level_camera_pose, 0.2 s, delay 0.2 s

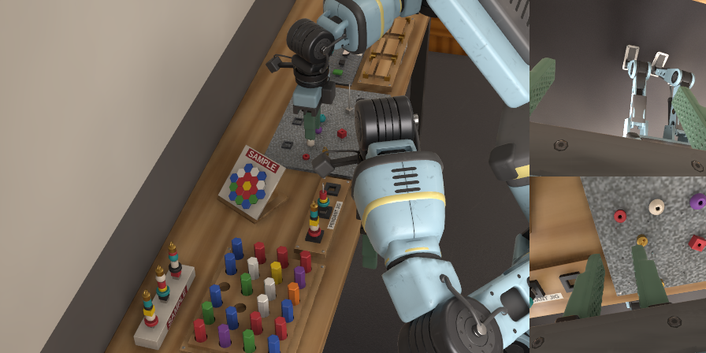R 42 1122 1426, 0 100 -1, 30 1 95, 27. L 124 947 944, 0 100 0, 30 0 95, 110. Base. Camera 2040, -3 66 75, 100 5 0
R510781607500600499530501595027 L531737486500600500530500595110 B500500500

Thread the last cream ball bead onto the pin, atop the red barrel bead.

R509792620500600499530500595027
